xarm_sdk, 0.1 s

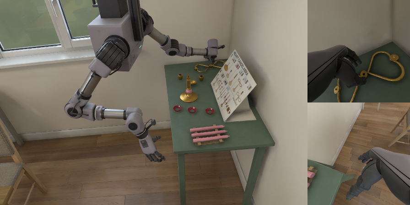R 243 -296 70, 36 55 -75, 26 -84 -48, 96, tips 15 -12 123, 26 105 124, 5 106 125, -16 106 122, -40 102 103. L 452 667 59, 12 5 -99, 42 -91 0, 43, tips 15 -18 124, 23 -75 125, 5 -76 125, -11 -40 66, -27 -37 60. Base. Camera 499 -1082 1033, -25 74 -62, 97 24 -10
right.set_servo_cartesian([243.2, -295.6, 70.0, -147.3, -26.2, 1.4])
right.set_gripper_position(850)
right.move_thumb(15.0, -12.1, 123.1)
right.move_index(25.9, 105.4, 124.4)
right.move_middle(5.0, 106.4, 125.3)
right.move_ring(-16.1, 106.2, 121.7)
right.move_little(-39.7, 102.0, 103.2)
left.set_servo_cartesian([451.7, 667.4, 59.4, 179.8, -7.7, 24.7])
left.set_gripper_position(377)
left.move_thumb(15.1, -17.9, 124.3)
left.move_index(23.1, -75.4, 125.2)
left.move_middle(5.0, -75.6, 125.1)
left.move_ring(-11.3, -39.8, 65.8)
left.move_little(-27.0, -37.2, 59.7)
base.move(0.0, 0.0, 0.0)

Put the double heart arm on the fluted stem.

right.set_servo_cartesian([242.0, -296.8, 70.1, -147.3, -26.3, 1.4])
right.move_thumb(15.0, -12.0, 123.1)
right.move_ring(-16.1, 106.2, 121.8)
left.set_servo_cartesian([446.5, 665.2, 47.1, 179.8, -7.7, 25.0])
left.set_gripper_position(376)
left.move_thumb(15.8, -18.3, 124.4)
left.move_index(23.2, -75.4, 125.2)
left.move_middle(5.0, -76.1, 125.0)
left.move_ring(-11.5, -40.1, 65.4)
left.move_little(-27.2, -37.1, 59.0)
